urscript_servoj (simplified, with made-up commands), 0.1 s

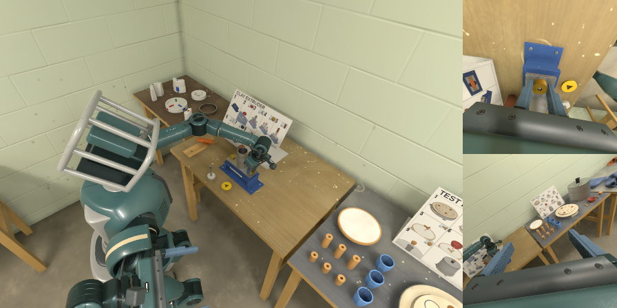R joints 122 127 -30 140 -58 87 37, 177 -378 451, 96 -2 -29, -8 -98 -20, 110. L joints 93 16 -99 60 -89 96 -30, 568 150 107, -8 22 -97, -96 -29 1, 28. Torso joints 329. Base. Camera 165 -586 1022, 27 67 -70, 94 -35 2
right: servoj([2.1216, 2.2087, -0.5311, 2.4402, -1.0148, 1.5204, 0.6495])
right: rq_move(0)
left: servoj([1.6262, 0.2763, -1.7364, 1.0405, -1.5534, 1.6759, -0.5221])
left: rq_move(191)
set_torso([0.329])
set_base([0.000, 0.000, 0.0000])

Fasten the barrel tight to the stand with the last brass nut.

right: servoj([2.1204, 2.2078, -0.5320, 2.4408, -1.0162, 1.5193, 0.6503])
left: servoj([1.6209, 0.2742, -1.7313, 1.0323, -1.5585, 1.6759, -1.0202])
left: rq_move(200)
set_base([0.000, 0.000, -0.0002])
